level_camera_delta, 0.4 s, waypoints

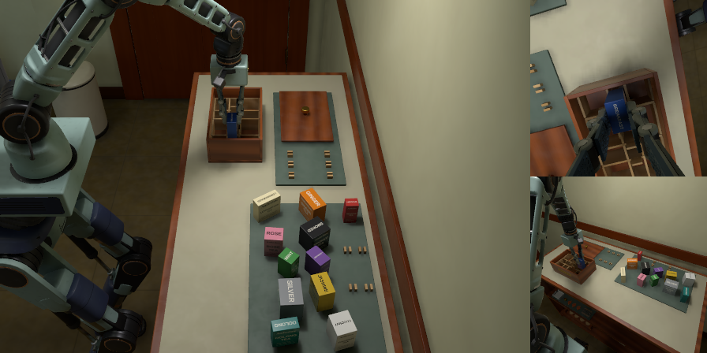R -89 927 1171, 0 100 1, -100 0 0, 25. Base. Camera 1077, 0 71 71, 100 -1 0

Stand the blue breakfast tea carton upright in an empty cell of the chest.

R500514500500500500489 B500500500
